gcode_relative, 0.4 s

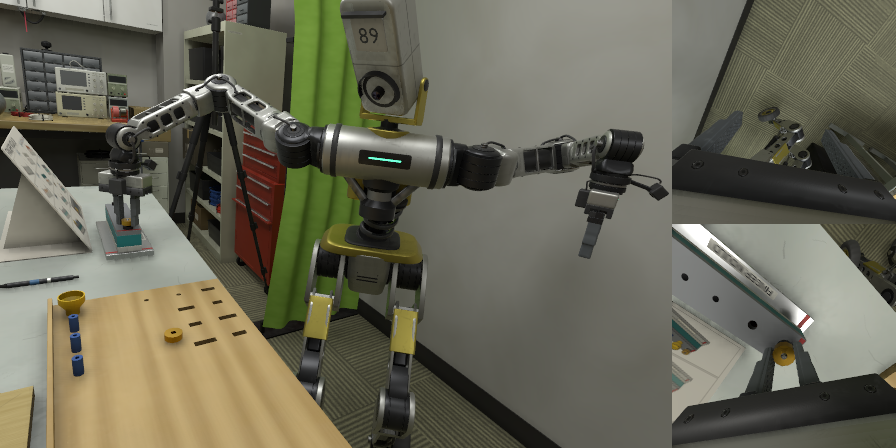R 126 -623 94, 0 0 -100, -6 100 0, 27. L 170 450 207, 0 0 -100, 87 -50 0, 110. Base. Camera 1013 -12 441, -95 -9 -30, -12 99 11

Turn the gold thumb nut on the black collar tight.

T1 G91 G1 X-0.2 Y-0.8 Z-0.2 A0.0 B0.0 C-45.4 S16.9
